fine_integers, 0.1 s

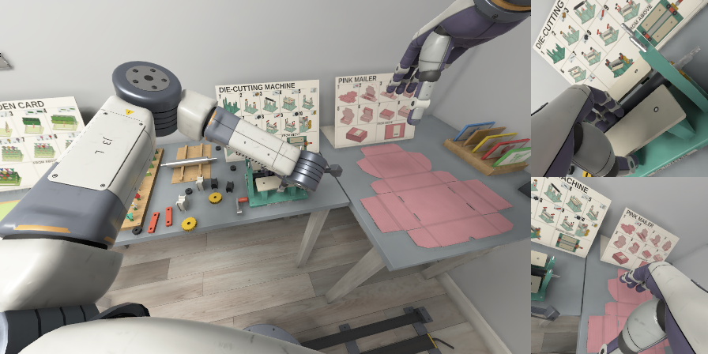R 481 -137 405, 0 0 -100, 100 0 0, 96, tips 15 -12 123, 21 106 124, 4 106 125, -13 107 122, -28 104 102. L 536 77 91, 8 26 -96, -89 -41 -18, 56, tips 14 -13 124, 21 -84 126, 4 -84 125, -12 -76 121, -28 -79 109. Base. Camera 128 18 540, 67 16 -72, 23 -97 0
48063,-13736,40453,-22213,-22209,-3,9600,1494,-1202,12307,2112,10564,12424,395,10632,12533,-1255,10667,12163,-2814,10436,10223,53566,7735,9113,-24373,15333,1061,5579,1445,-1320,12423,2118,-8384,12572,355,-8413,12540,-1245,-7559,12092,-2772,-7943,10912,0,0,0

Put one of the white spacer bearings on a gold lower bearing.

48062,-13736,40459,-22214,-22209,-3,9600,1492,-1200,12307,2112,10562,12425,393,10631,12533,-1256,10666,12164,-2814,10434,10224,53566,7736,9116,-24369,15333,1057,5715,1446,-1092,12430,2118,-8184,12573,354,-8213,12540,-1245,-8159,12092,-2772,-8406,10913,2,1,0
